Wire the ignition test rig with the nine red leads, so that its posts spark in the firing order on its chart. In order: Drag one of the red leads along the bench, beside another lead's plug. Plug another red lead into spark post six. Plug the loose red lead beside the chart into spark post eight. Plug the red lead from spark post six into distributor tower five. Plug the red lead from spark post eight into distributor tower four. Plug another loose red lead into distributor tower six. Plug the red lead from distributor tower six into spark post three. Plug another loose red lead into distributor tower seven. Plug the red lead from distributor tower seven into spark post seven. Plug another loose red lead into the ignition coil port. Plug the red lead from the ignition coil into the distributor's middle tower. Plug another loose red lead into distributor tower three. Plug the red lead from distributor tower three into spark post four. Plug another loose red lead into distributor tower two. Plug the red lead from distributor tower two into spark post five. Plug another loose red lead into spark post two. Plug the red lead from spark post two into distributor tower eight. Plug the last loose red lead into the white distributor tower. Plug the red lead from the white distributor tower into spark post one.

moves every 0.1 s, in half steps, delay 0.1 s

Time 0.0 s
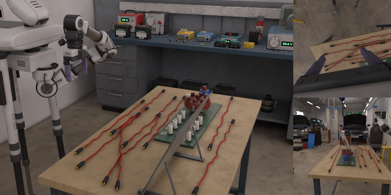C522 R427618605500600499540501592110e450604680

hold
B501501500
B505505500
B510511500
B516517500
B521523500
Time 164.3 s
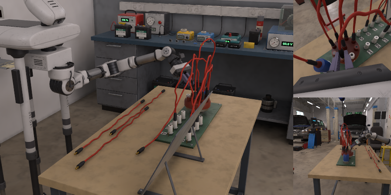C522 R564655688555559441426501432014e450648743

R553496492487480488500
R546498491491486492500
R534498493494490495500
R517498496497494497500
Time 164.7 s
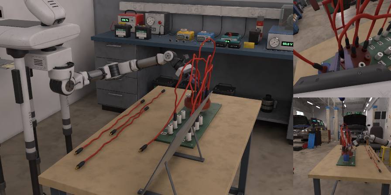C522 R574654687566550444436500424014e452651742

hold
hold
hold
hold
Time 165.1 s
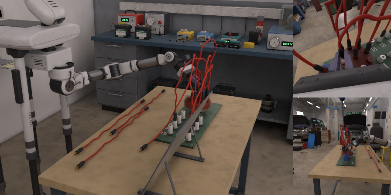C522 R575654687568549445437500422014e452651741

hold
hold
hold
hold
hold
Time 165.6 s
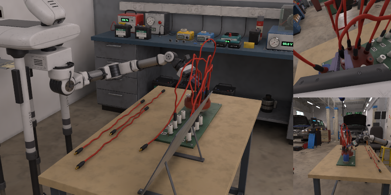C522 R575654687567549445437500422014e452651741

hold
hold
hold
hold
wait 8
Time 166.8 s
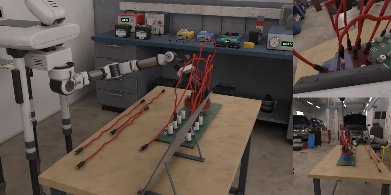C522 R575654687567549445437500422014e452651741

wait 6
R501502501
R503512506
R505524510
R505528507
R502524504
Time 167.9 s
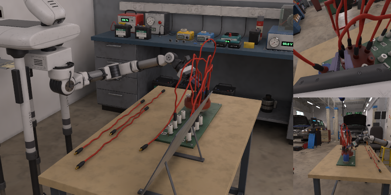C522 R576656688567549445437500422014e452652741

R500520500
R500520500
R500524500
R500526500
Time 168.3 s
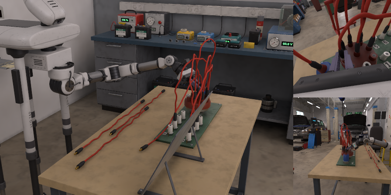C522 R576660688568549445437500422014e452655741

R500526500
R501528501
R501530501
R501524501
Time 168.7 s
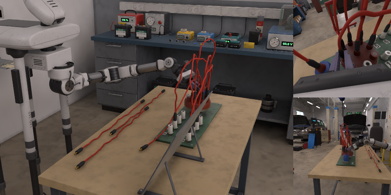C522 R576662688569547445437501422014e451657741

R500508500
R500498500
R500494500
hold
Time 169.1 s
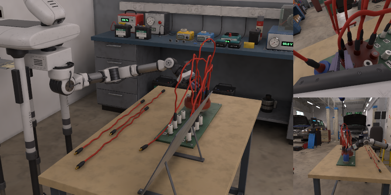C522 R576663688568548445437500422014e451657741

hold
hold
hold
hold
